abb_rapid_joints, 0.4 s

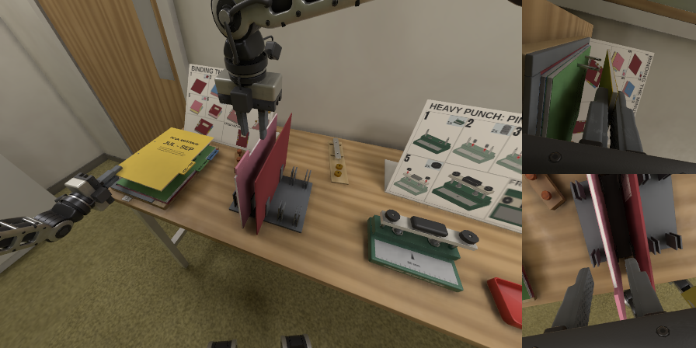R joints 125 5 -120 80 -58 75 85, 482 -10 268, 13 -6 -99, -40 -92 0, 34. L joints 63 61 -114 61 75 51 -72, 580 433 75, 94 -33 -1, 0 -1 100, 5. Torso joints 416. Base. Camera 121 -5 492, 71 -4 -71, -6 -100 0
T_ROB_R: MoveAbsJ [125.4,5.5,-119.7,80.1,-58.2,74.8,85.5], vmax, fine, tool0;
T_ROB_R: g_MoveTo 33.9;
T_ROB_L: MoveAbsJ [62.6,61.0,-113.7,61.5,75.0,51.3,-71.9], vmax, fine, tool0;
T_ROB_L: g_MoveTo 4.9;
Set_torso [416.1];
Set_base [0.0,0.0,0.0];

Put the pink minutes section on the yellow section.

T_ROB_R: MoveAbsJ [124.9,5.4,-120.0,80.3,-58.6,74.1,85.7], vmax, fine, tool0;
T_ROB_R: g_MoveTo 30.9;
T_ROB_L: MoveAbsJ [62.0,60.4,-113.5,60.6,75.2,52.1,-71.5], vmax, fine, tool0;
T_ROB_L: g_MoveTo 0.3;
Set_base [-0.1,0.0,0.0];
